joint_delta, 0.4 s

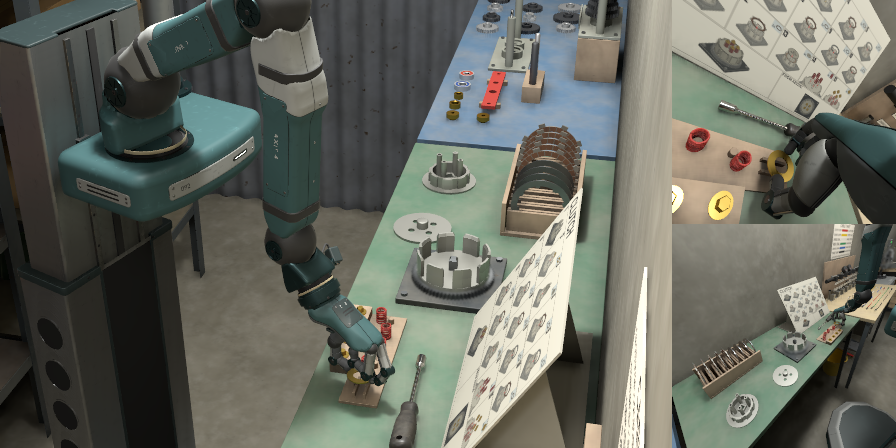R joints 6 51 133 -42 0, 474 -30 28, 1 0 -100, 99 -11 1, 20, tips 17 22 107, 17 70 108, 7 44 65. Torso joints 774. Base. Camera 1182 -1097 1041, -50 71 -50, 83 56 -2

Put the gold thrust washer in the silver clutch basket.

R431449527527498485t500503499i500496498m500501499 B500500500
